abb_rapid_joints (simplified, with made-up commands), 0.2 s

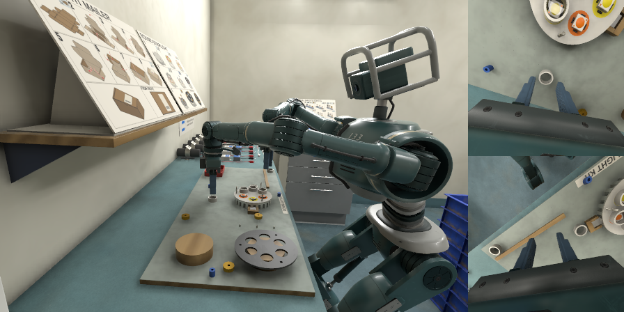R joints 122 52 -110 124 -71 84 -91, 361 -190 97, 0 0 -100, 36 93 0, 42. L joints 103 2 -108 52 -69 85 -123, 571 17 61, 0 1 -100, -18 98 1, 42. Torso joints 252. Base. Camera 455 828 392, 5 -97 -25, -100 -6 3
T_ROB_R: MoveAbsJ [121.6,51.7,-109.9,123.9,-71.2,83.9,-90.8], v10, fine, tool0;
T_ROB_R: g_MoveTo 42.1;
T_ROB_L: MoveAbsJ [102.9,2.0,-108.0,52.1,-69.3,85.2,-122.8], v10, fine, tool0;
T_ROB_L: g_MoveTo 41.6;
Set_torso [251.5];
Set_base [0.0,0.0,0.0];

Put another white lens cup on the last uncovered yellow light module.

T_ROB_R: MoveAbsJ [122.2,62.2,-111.4,126.1,-73.8,87.7,-103.8], v300, fine, tool0;
T_ROB_L: MoveAbsJ [102.8,2.6,-108.1,53.1,-69.5,84.3,-122.4], v20, fine, tool0;
Set_base [-0.1,0.0,0.0];
